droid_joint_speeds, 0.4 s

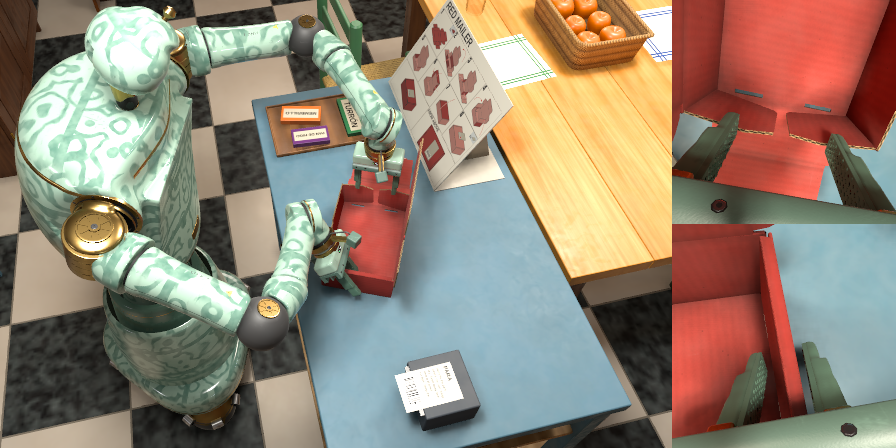R joints 88 21 -103 106 74 -112 131, 537 -99 30, 56 -23 -80, -12 -97 20, 32. L joints 100 28 -97 84 119 -98 -12, 567 143 83, -1 0 -100, -99 13 1, 76. Torso joints 236. Base. Camera 557 -774 1213, -5 58 -82, 100 9 -1

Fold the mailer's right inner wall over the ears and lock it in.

[0.23, 0.01, 0.17, 0.15, 0.51, -0.27, 0.07, 0.80, 0.00, 0.00, 0.00, 0.01, 0.00, 0.00, 0.01, 0.31, 0.002, 0.000, 0.000, 0.002]
